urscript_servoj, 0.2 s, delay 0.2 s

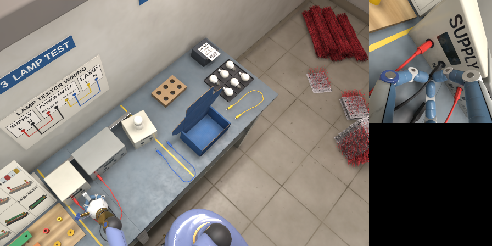R joints -102 70 -69 115 135 19 -6, 522 369 35, 79 18 -58, 48 -79 40, 10, tips 0 -13 133, 11 6 133, -11 6 133. Torso joints 456. Base. Camera 92 230 1437, 33 -29 -90, -54 -84 7
servoj([-1.7749, 1.2200, -1.2082, 2.0027, 2.3629, 0.3358, -0.1059])
rq_move(238)
set_thumb([0.000, -0.013, 0.133])
set_index([0.011, 0.006, 0.133])
set_middle([-0.011, 0.006, 0.133])
set_torso([0.456])
set_base([0.000, 0.000, 0.0000])

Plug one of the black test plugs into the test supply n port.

servoj([-1.7701, 1.2103, -1.2072, 1.9992, 2.3527, 0.3315, -0.1058])
rq_move(255)
set_thumb([0.000, -0.008, 0.130])
set_index([0.005, 0.003, 0.129])
set_middle([-0.004, 0.002, 0.129])
set_base([0.000, 0.000, -0.0004])
